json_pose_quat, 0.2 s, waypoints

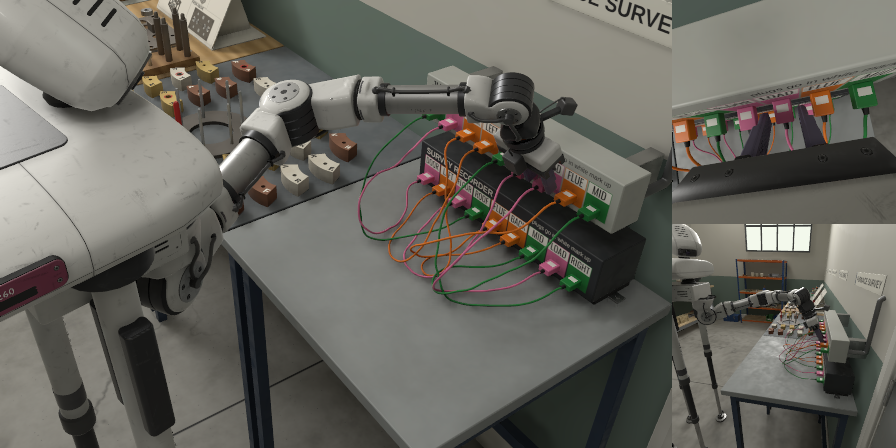R 890 -204 211, 49 -7 -87, -15 -99 -1, 38. Base. Camera -122 -757 941, 54 58 -60, 73 -68 0
{"arm": {"position": [0.890, -0.204, 0.211], "rotation": [0.016, 0.963, -0.073, 0.258], "gripper": 0.038}, "base": [0.000, 0.000, 0.000]}

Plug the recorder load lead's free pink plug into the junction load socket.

{"arm": {"position": [0.876, -0.202, 0.232]}}
